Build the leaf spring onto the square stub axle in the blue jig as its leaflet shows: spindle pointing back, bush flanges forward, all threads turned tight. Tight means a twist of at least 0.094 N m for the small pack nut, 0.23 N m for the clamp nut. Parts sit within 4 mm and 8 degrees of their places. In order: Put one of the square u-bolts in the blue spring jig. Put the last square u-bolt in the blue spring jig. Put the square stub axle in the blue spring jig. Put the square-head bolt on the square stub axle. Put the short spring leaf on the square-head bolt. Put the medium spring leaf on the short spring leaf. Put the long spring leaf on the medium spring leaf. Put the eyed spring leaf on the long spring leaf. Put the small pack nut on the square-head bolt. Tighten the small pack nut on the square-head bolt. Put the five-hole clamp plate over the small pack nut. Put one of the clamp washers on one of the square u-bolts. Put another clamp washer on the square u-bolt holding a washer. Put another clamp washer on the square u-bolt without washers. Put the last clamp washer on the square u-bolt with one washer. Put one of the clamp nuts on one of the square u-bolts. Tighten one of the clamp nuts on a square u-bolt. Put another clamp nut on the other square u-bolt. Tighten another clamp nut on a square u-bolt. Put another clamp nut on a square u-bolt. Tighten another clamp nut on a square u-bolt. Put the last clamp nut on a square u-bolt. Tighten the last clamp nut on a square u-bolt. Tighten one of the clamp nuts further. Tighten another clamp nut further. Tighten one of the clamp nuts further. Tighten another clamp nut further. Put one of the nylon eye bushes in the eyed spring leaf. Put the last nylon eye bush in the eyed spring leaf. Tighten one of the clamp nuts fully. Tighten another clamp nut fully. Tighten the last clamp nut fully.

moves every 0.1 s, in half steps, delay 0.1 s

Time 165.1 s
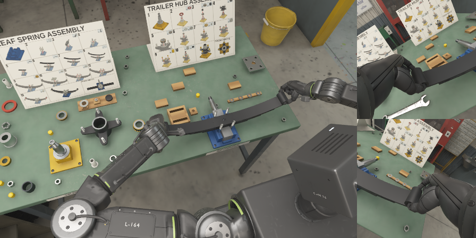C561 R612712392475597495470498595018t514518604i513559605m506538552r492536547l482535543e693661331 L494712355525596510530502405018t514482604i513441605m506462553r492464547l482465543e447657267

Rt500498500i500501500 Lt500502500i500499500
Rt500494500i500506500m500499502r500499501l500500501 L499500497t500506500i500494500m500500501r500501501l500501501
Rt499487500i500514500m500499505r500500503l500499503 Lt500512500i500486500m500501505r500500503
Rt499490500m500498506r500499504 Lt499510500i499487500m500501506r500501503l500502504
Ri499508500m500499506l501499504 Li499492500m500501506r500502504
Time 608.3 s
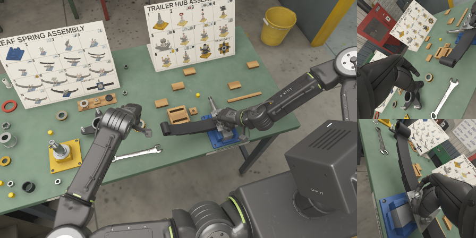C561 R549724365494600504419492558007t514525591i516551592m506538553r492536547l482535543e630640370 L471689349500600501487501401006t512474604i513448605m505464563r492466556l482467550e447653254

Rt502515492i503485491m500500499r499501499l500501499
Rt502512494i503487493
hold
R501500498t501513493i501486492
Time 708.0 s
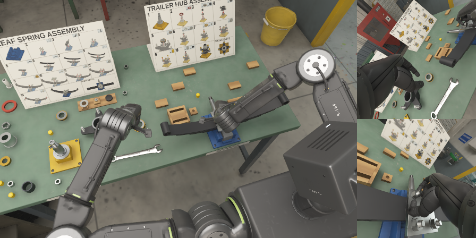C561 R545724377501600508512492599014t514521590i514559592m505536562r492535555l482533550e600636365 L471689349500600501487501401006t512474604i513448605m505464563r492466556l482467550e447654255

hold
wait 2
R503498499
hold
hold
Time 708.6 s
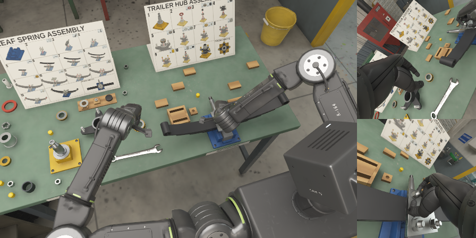C561 R545724378501600508512492599014t514521590i514558592m505536562r492534555l482533550e600636365 L471689349500600501487501401006t512474604i513448605m505464563r492466556l482467550e447654255

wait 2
R503498499500484500500
R502498501500468500500
R502500501500458500500
R502500501499456502500
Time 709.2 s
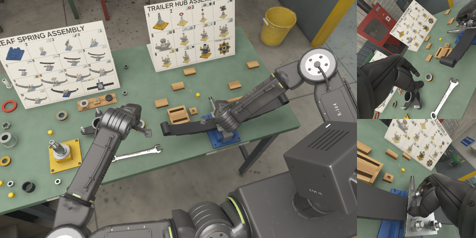C561 R545724378501600508507492599014t514521590i514558592m505536562r492534555l482533550e602635366 L471689349500600501487501401006t512474604i513448605m505464563r492466556l482467550e447654255

R502500501499454502500e550510516
R500500500499454502500m500501501e559522521
R500500500500454500500e560530521
R500500500500454500500
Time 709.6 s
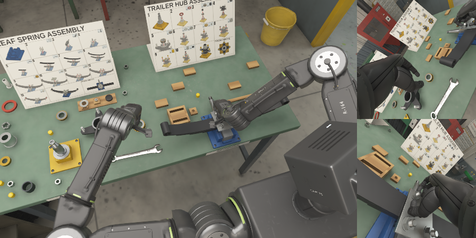C561 R545724378498600508476492597013t514521590i514558592m505536562r492534555l482533550e610636368 L471689349500600501487501401006t512474604i513448605m505464563r492466556l482467550e447654255

R500500500500454500500
R500500500499456502500e548512507
R500500500499456502500m500500502e552518508
R500502500499456502500m500500503
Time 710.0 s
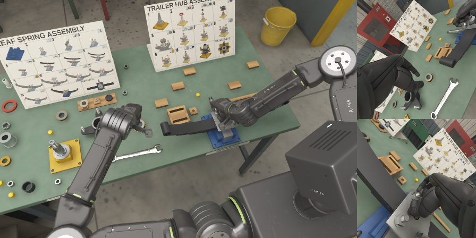C561 R545723378496600507453492588014t514521590i514558592m505537561r492534555l482533550e619638370 L472689349500600501487501401006t512474604i513448605m505464563r492466556l482467550e447654255

R502502501500454500500
R500502500500456500500e535504501
R500502500500470500500
Rm500501503
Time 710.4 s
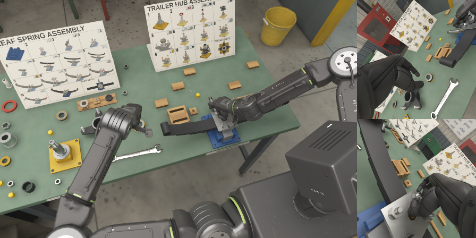C561 R545723379494600506431492572013t514521590i514558592m505536561r492534555l482533550e627640370 L472689349500600501487501401006t512474604i513448605m505464563r492466556l482467550e447654255

hold
hold
hold
Rt500505500i501495500m500501501
hold
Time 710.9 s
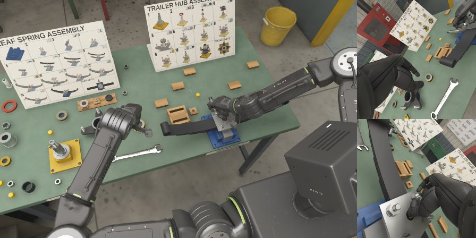C561 R545723379493600505424492565014t514521590i514558592m505536562r492534555l482533550e628640370 L471689349500600501487501401006t512474604i513448605m505464563r492466556l482467550e447654255

Ri501495500
Ri500495500m500500501
Ri500495500
Rt500497500i500499499
R501500496t501508496i502490494m500500499r500500499l500500499
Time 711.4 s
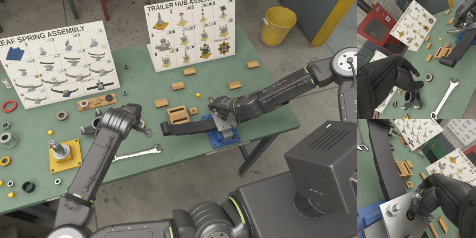C561 R544724379493600505424492565007t514525590i515552593m505537562r492534555l482533550e628640370 L471689349500600501487501401006t512474604i513448605m505464563r492466556l482467550e447654255

Rt502518490i504482487m500500497r500500497l501500498
Rt503524485i505477482
Rt503523486m500500497l501501498
Rt503524485i505476482m500500497r500500498l501500498
Ri505475481r500500498
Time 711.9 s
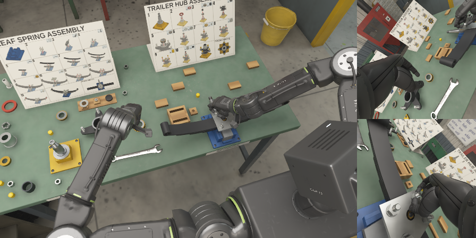C561 R545724379493600505424492565005t515527590i515552592m505537558r492534553l483533548e628640370 L471689349500600501487501401006t512474604i513448605m505464563r492466556l482467550e447654254

Rm500500497r500500498l500500498
hold
Rm500500498r500500498l500500498
hold
Ri506475480m500501498r500500498l500501498
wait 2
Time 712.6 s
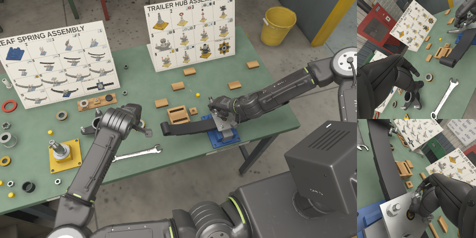C561 R545723379493600505424492565005t514527590i515552592m505538553r492533549l482534544e628640370 L471689349500600501487501401006t512474604i513448605m505464563r492466556l482467550e447654255

Rt504523484r500501499l500501499
hold
hold
hold
Rr499501499
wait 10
R501502498500512500500
R499504497501522498500
R499504497501530498500
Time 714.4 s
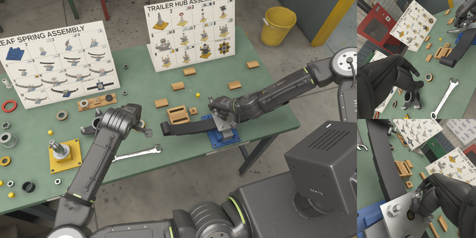C561 R544723379494600505426492567005t514527590i515552592m505538553r491535547l482535543e628640370 L471689349500600501487501401006t512474604i513448605m505464563r492466556l482467550e447654255

R501504498500534500500
R501504498500534500500
R501504498500534500500
R503504499500534500500
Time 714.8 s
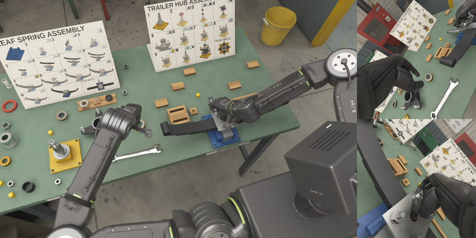C561 R544723379495600506440492580005t511527590i515552592m505538553r491535547l482535543e625642371 L471689349500600501487501401006t512474604i513448605m505464563r492466556l482467550e447654255

R503504499500534500500
R503504499500528500500
R503504499500522500500
R504504499500516500500e482498498
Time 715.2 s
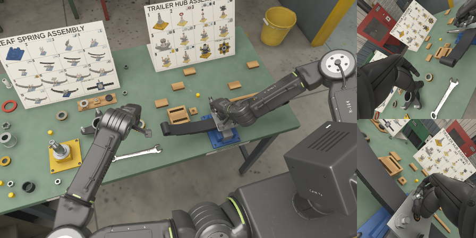C561 R544723378496600507455492589005t509527590i515552592m505538553r491535547l482535543e621644371 L471689349500600501487501401006t512474604i513448605m505464563r492466556l482467550e447654255

R504504499500514500500
R504504499500514500500t511524484r500501500
R504504499500514500500
R504504499500514500500
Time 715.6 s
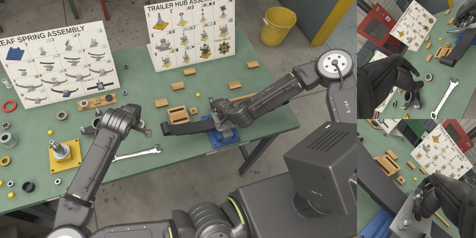C561 R544723378497600507461492592005t508527590i516552592m505538553r491535547l482535543e619643371 L471689349500600501487501401006t512474604i513448605m505464563r492466556l482467550e447654255

R504504499500514500500
R504504499500516500500
R506504500500516500500t512524483i505475481
R506504500500514500500
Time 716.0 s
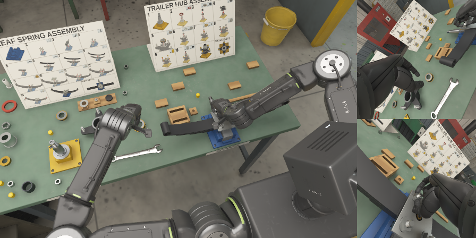C561 R544723378497600508467492594005t508527590i516552592m505538553r491536547l482535543e617644371 L471689349500600501487501401006t512474604i513448605m505464563r492466556l482467550e447654255

R506504500498514499500
R506504500498514499500t513524483
R506504500500514500500e482498498
R506504500500514500500
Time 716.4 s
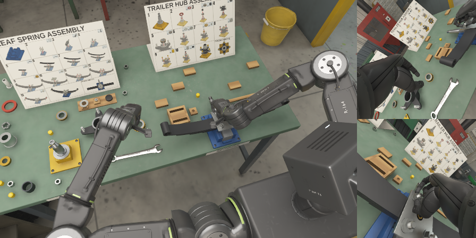C561 R544723378498600507473492596005t508527590i516552592m505538553r491536547l482535543e615644371 L471689349500600501487501401006t512474604i513448605m505464563r492466556l482467550e447654255

R506504500500514500500e478490495
R506504500500514500500
R506504500500516500500t510525482e477488493
R508504500500522500500
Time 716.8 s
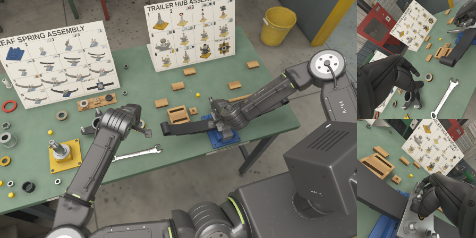C561 R544723378498600508479492597004t513527590i516551592m505538553r491536547l482535543e612643370 L471689349500600501487501401006t512474604i513448605m505464563r492466556l482467550e447654255

R513502493498528499500t499514492i505476481e466486489
R512498487500532500500t497504504i505479484e458482487
R514498483500534500500t497501507i505480484e455478484
R514500483500534500500t497502505i505479483e452478481
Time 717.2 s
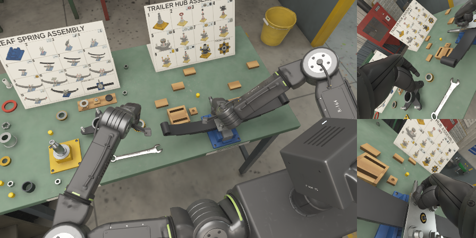C561 R543724380500600508496492600000t521551577i517541590m505538553r491536547l482535543e607640369 L471690350500600500487500401006t512474604i513448605m505464563r492466556l482467550e447654254

R515502486500532500500t498503503i506478481e454478479
R515502486500522500500t498503501e466484483
Rl499500500e482496492
hold
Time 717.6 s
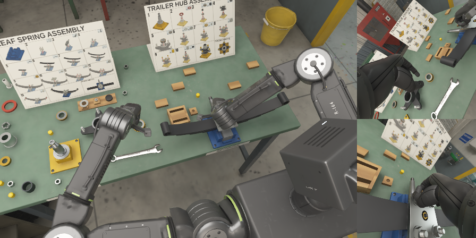C561 R543724380501600507512493599000t522552579i516541590m505538553r491536547l482535543e600636366 L471690350500600500487500401006t512474604i513448605m505464563r492466556l482467550e447654254

hold
R522502478t498501501i505481482
R528504471503500499500t496490507i502492492m500499504r500500502l501499503
R530504472t494477511i499509499m500498505r500497504l502498504
R530504472t494472512i498516501m500499508r500498507l501498506
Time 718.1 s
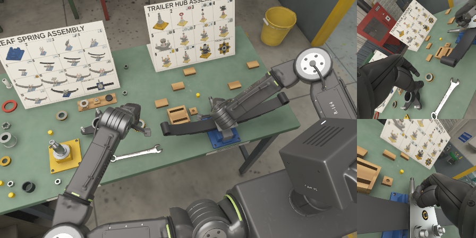C561 R543724380501600508513492599000t522552578i516542590m505538553r491536547l481535543e600635365 L470690350500600500487500401006t512474604i513448605m505464563r492466556l482467550e447654254

R530502478500500500500t495473511i498515501m500499505
R527506488500500500500t496480508i498510500m500499504r500500504l500500503
R520506498500500500500t497486505m500501503
R501502503t498495501i498500499m500501502
